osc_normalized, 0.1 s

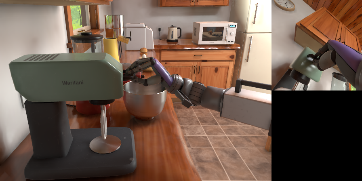R 390 669 288, -9 98 -16, -1 16 99, 0, tips 15 41 121, 22 54 121, 3 52 123, -12 55 119, -29 52 107. Camera -234 637 477, 93 2 -36, 2 -100 -1

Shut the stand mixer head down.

[0.000, 0.000, 0.000, 0.000, 0.000, 0.000, 1.00, -0.006, -0.040, 0.028, 0.000, 0.022, 0.010, -0.003, 0.016, 0.007, -0.002, 0.014, 0.007, 0.000, 0.000, 0.000]
